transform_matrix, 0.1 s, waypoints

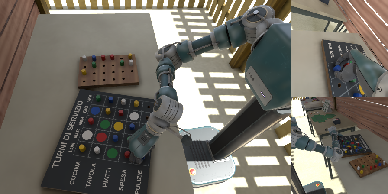R 504 123 46, 0 0 -100, 85 53 0, 16, tips 15 30 124, 24 61 126, 6 61 125, -10 43 56, -22 41 50. Base. Camera 574 315 715, -16 -55 -82, -98 18 7
matrix: -0.529 0.849 -0.002 0.504 0.849 0.529 0.003 0.123 0.003 0.000 -1.000 0.046; gripper: 0.016; thumb: 0.015 0.030 0.124; index: 0.024 0.061 0.126; middle: 0.006 0.061 0.125; ring: -0.010 0.043 0.056; little: -0.022 0.041 0.050
base: 0.000 0.000 0.000

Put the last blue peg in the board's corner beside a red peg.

matrix: -0.529 0.849 -0.002 0.505 0.849 0.529 0.002 0.122 0.003 -0.001 -1.000 0.063; gripper: 0.029; thumb: 0.015 0.023 0.124; index: 0.024 0.071 0.126; middle: 0.006 0.069 0.125; ring: -0.010 0.041 0.058; little: -0.022 0.040 0.052
